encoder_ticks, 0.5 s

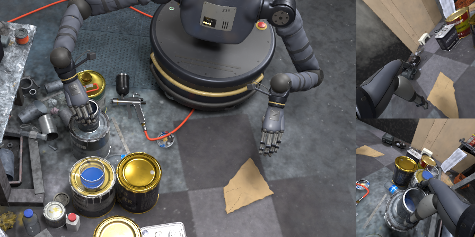R joints 23 66 -11 93 93 -72 -21, 512 -401 279, -9 20 -98, 86 51 2, 96, tips 15 -11 124, 21 104 125, 4 104 125, -12 104 122, -28 101 104. L joints 11 37 -11 134 19 -83 31, 498 250 272, 26 0 -97, -97 0 -26, 96, tips 15 12 123, 21 -106 124, 4 -106 125, -13 -107 122, -28 -104 102. Torso joints 19. Camera 1608 -38 1976, -55 -2 -83, -17 98 9
2304,2796,1926,3104,3106,1229,1812,96,15,-11,124,21,104,125,4,104,125,-12,104,122,-28,101,104,2168,2466,1927,3568,2259,1103,2406,96,15,12,123,21,-106,124,4,-106,125,-13,-107,122,-28,-104,102,19

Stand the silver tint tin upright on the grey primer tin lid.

2409,2839,1923,3172,3072,1165,1888,96,15,-10,124,21,104,125,4,104,125,-12,104,122,-28,102,103,2168,2466,1927,3568,2259,1103,2406,96,15,12,123,21,-106,124,4,-106,125,-13,-107,122,-28,-104,102,19
